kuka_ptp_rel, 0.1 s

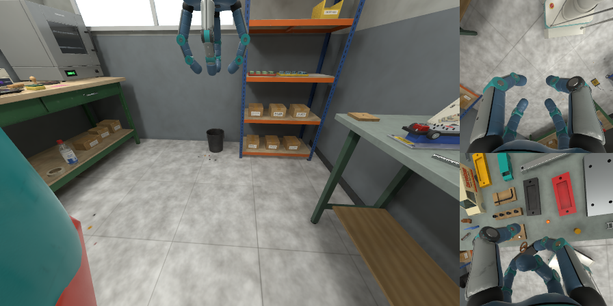R joints 56 98 -53 122 80 -73 -117, 425 -447 204, 36 -13 -92, -87 32 -38, 10, tips 0 -40 123, 4 0 118, 0 -17 79, -51 0 125. L joints 117 81 -106 128 -69 74 -80, 349 280 240, 1 0 -100, -78 -62 -1, 44, tips 0 29 123, 29 0 123, 0 -28 123, -29 0 123. Torso joints 486. Base. Head 42 32. Camera 140 59 252, 64 56 -53, 66 -75 0

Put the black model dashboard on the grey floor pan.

R: PTP_REL {A1 -0.14, A2 0.27, A3 -0.01, A4 0.06, A5 0.09, A6 0.28, A7 -0.11}
L: PTP_REL {A1 0.12, A2 -0.08, A3 0.06, A4 0.15, A5 0.03, A6 0.03, A7 0.26}
L: GRIP(44.0)
SET_base({forward 13.3, left 0.2, turn_left 1.24})
